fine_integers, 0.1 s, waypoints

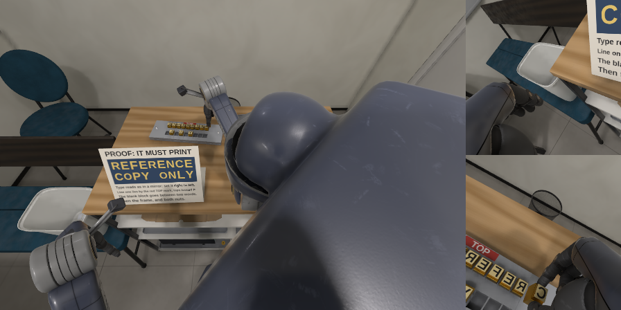R 426 -533 78, 8 18 -98, 39 -91 -13, 8, tips 15 31 124, 16 64 125, 6 44 67, -10 41 60, -22 40 54. L 429 4 97, 0 0 -100, -100 0 0, 96, tips 15 12 123, 21 -106 124, 4 -106 125, -13 -107 122, -28 -104 102. Base. Head -62 54. Camera 67 -66 639, 27 -52 -81, -88 -47 0
42616,-53325,7803,-29162,-5908,-1769,831,1503,3086,12450,1558,6429,12539,646,4403,6719,-997,4138,5990,-2173,4012,5413,42858,368,9709,22215,-22208,-45,9600,1502,1198,12309,2112,-10566,12424,401,-10620,12530,-1256,-10690,12154,-2816,-10436,10223,0,0,0,-10832,9431

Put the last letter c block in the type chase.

42680,-51828,7623,-28810,-5822,-2055,0,1515,3488,12361,1608,5999,12433,642,4402,6707,-1005,4154,5980,-2138,4011,5399,42897,373,9757,22214,-22211,-21,9600,1502,1197,12309,2112,-10565,12424,401,-10619,12530,-1256,-10690,12154,-2816,-10435,10223,-16,-9,-4,-10812,9423
